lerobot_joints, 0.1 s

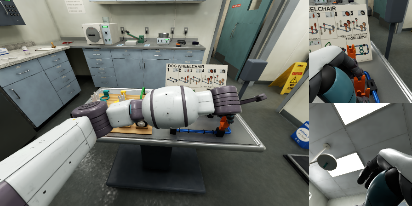R joints 49 26 45 94 141 -72 -55, 597 -556 310, 57 81 13, 0 -16 99, 50, tips 22 23 153, 30 93 155, 6 93 155. L joints 108 8 -78 105 33 -79 104, 686 -322 132, 4 -51 -86, -100 -2 -4, 29, tips 23 -34 152, 34 -83 154, 10 -83 153. Torso joints 292. Base. Head 3 36. Camera 259 6 512, 81 4 -59, 5 -100 0
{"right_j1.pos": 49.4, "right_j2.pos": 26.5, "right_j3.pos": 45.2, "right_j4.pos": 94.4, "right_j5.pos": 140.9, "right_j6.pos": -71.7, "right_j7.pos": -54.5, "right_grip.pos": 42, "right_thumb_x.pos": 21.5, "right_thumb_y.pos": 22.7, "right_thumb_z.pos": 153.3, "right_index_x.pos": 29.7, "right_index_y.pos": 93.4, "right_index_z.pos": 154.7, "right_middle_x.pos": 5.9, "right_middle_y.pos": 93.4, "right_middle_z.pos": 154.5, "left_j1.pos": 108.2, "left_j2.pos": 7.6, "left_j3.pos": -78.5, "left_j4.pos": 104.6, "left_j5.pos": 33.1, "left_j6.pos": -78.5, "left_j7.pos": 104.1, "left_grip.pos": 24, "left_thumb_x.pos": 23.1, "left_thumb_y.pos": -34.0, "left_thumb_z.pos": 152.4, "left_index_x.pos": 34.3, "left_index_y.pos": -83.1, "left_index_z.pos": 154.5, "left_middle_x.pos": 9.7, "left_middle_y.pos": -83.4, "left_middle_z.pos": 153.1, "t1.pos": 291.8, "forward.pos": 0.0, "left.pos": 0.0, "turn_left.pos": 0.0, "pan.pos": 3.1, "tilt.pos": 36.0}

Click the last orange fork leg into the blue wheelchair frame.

{"right_j1.pos": 49.7, "right_j2.pos": 26.6, "right_j3.pos": 45.0, "right_j4.pos": 93.7, "right_j5.pos": 140.9, "right_j6.pos": -71.8, "right_j7.pos": -54.7, "right_grip.pos": 43, "right_thumb_x.pos": 21.5, "right_thumb_y.pos": 22.7, "right_thumb_z.pos": 153.4, "right_index_x.pos": 29.7, "right_index_y.pos": 93.7, "right_index_z.pos": 154.7, "right_middle_x.pos": 5.9, "right_middle_y.pos": 93.6, "right_middle_z.pos": 154.5, "left_j1.pos": 107.0, "left_j2.pos": 7.7, "left_j3.pos": -79.6, "left_j4.pos": 103.6, "left_j5.pos": 32.4, "left_j6.pos": -77.0, "left_j7.pos": 103.6, "left_grip.pos": 12, "left_thumb_x.pos": 27.7, "left_thumb_y.pos": -80.2, "left_thumb_z.pos": 131.5, "left_index_x.pos": 30.4, "left_index_y.pos": -55.8, "left_index_z.pos": 145.4, "left_middle_x.pos": 7.8, "left_middle_y.pos": -60.5, "left_middle_z.pos": 144.3, "t1.pos": 290.4, "forward.pos": 0.0, "left.pos": -0.1, "turn_left.pos": 0.0, "pan.pos": 2.9, "tilt.pos": 36.1}
